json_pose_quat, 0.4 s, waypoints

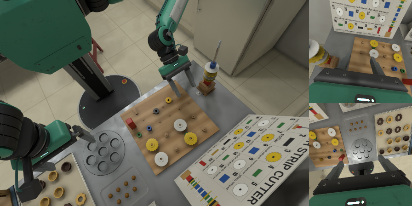R 603 -92 1047, 0 0 -100, 0 -100 0, 110. L 581 323 897, 74 -3 -67, -3 -100 0, 63. Camera 816 95 1457, -42 15 -90, 57 81 -13
{"right": {"position": [0.603, -0.092, 1.047], "rotation": [0.001, 1.000, 0.000, -0.001], "gripper": 0.110}, "left": {"position": [0.581, 0.323, 0.897], "rotation": [0.008, 0.915, -0.014, 0.404], "gripper": 0.063}}

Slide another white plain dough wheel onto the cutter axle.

{"right": {"position": [0.603, -0.093, 1.047]}, "left": {"position": [0.633, 0.238, 0.814], "rotation": [0.009, 0.914, -0.015, 0.404]}}
